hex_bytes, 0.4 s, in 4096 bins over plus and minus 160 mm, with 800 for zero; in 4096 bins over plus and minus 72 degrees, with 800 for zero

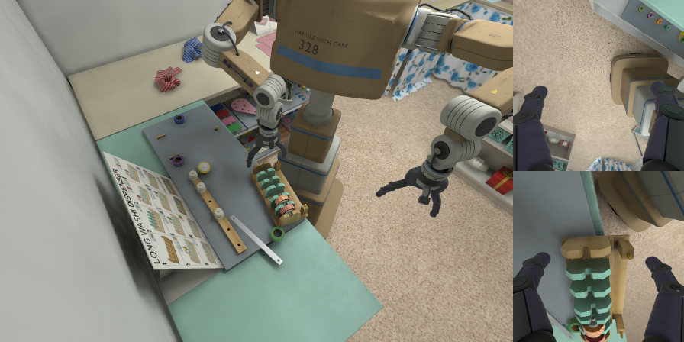R 40 774 642, 0 100 0, 95 0 32, 122, tips 0 -69 146, 0 69 147. L 429 666 394, 0 100 0, -90 0 44, 126, tips 0 75 146, 0 -74 147. Base. Camera 1675, 0 80 61, 100 0 0

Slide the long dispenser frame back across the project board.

7F37FD9788008008000D18008237FF8007E4801800800800800800800000800800800800800800800800800
